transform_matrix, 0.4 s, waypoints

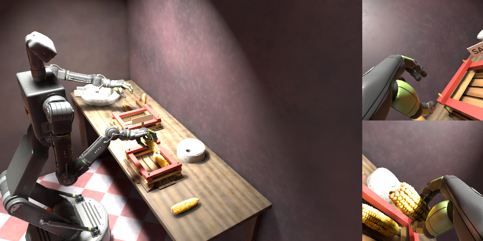R 455 -305 182, 52 -34 -78, 83 0 56, 39, tips 15 17 124, 24 71 125, 6 70 126, -10 43 56, -22 41 51. L 581 259 190, 58 -35 -73, -52 53 -67, 52, tips 15 -13 124, 24 -80 125, 6 -80 125, -10 -40 66, -22 -39 60. Base. Camera -175 -1480 1175, 48 69 -53, 84 -55 5
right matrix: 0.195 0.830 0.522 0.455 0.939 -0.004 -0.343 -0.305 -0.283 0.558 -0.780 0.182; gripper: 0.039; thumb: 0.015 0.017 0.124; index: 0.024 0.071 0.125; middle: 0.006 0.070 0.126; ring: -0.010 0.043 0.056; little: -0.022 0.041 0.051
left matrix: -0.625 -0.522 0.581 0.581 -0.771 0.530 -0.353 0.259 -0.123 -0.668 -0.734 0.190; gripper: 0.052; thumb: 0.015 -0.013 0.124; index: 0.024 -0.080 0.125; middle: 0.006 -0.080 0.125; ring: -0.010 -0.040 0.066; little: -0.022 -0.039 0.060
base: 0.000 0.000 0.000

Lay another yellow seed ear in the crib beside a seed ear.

right matrix: 0.078 0.977 0.197 0.449 0.940 -0.007 -0.340 -0.299 -0.331 0.211 -0.920 0.097; gripper: 0.024; thumb: 0.016 0.032 0.122; index: 0.023 0.065 0.125; middle: 0.006 0.063 0.123; ring: -0.010 0.044 0.055; little: -0.021 0.041 0.052
left matrix: -0.625 -0.522 0.580 0.581 -0.771 0.531 -0.352 0.258 -0.124 -0.667 -0.734 0.190
